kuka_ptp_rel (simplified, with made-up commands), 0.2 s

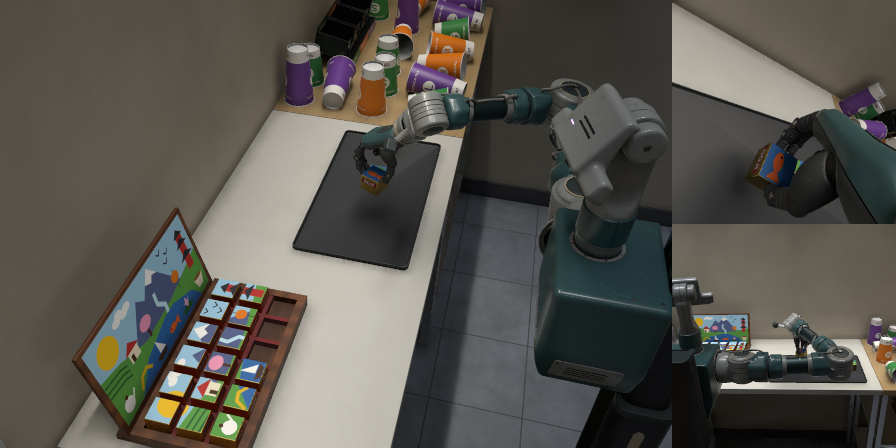R joints 85 89 -77 124 60 -78 59, 463 -379 123, 2 -5 -100, 92 -39 4, 42, tips 15 18 124, 23 75 125, 6 75 125, -10 42 56, -22 42 51. Torso joints 633. Base. Camera 236 817 1032, 19 -73 -66, -97 -26 0

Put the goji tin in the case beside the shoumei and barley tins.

PTP_REL {A1 -0.68, A2 -5.50, A3 0.33, A4 1.61, A5 1.74, A6 4.45, A7 -7.20}
GRIP(26.9)
SET_ring({ring_x 0.4, ring_y 1.7, ring_z -0.6})
SET_torso({t1 3.4})
